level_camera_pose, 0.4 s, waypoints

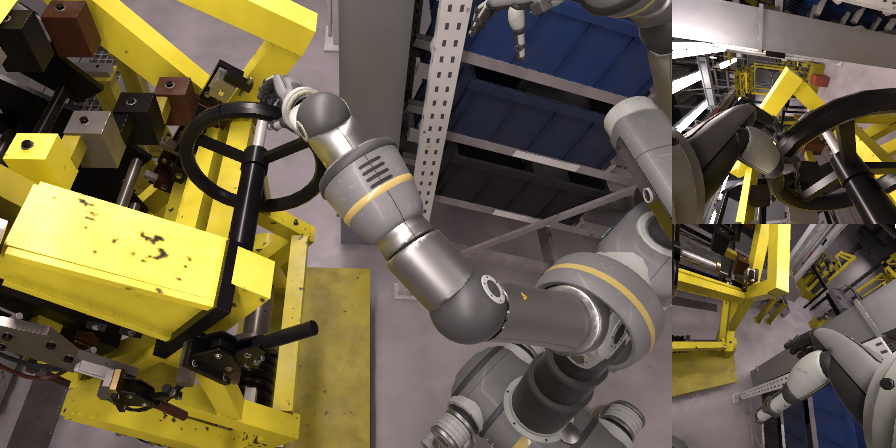R 269 558 824, 0 100 0, -68 0 73, 81, tips 13 -10 103, 18 89 104, 3 90 105, -11 90 102, -24 88 86. L -111 614 706, -63 73 27, -14 24 -96, 23, tips 13 -20 105, 18 -55 106, 3 -56 105, -11 -55 102, -23 -51 92. Camera 2166, -1 79 61, 100 1 0
R567640456500600500432500573081t500500500i500500500m500500500r500500500l500500500 L472653427437573527486524404023t500500500i500500500m500500500r500500500l500500500

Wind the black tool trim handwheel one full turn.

L479657426426561528481521404005t504463483i499519491m501513496r501505498
